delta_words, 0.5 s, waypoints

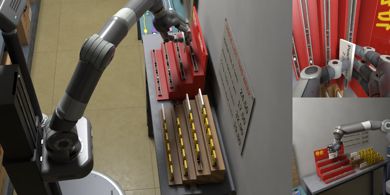R 121 1245 1496, 48 87 4, 87 -49 6, 0, tips 0 5 167, 30 31 178, 0 27 181, -30 31 178. Camera 1448, -2 73 68, 100 2 0

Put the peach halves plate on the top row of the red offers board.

R right 19 up 12 away 98 tipright 2t500501500i500500500m500497499r500500500
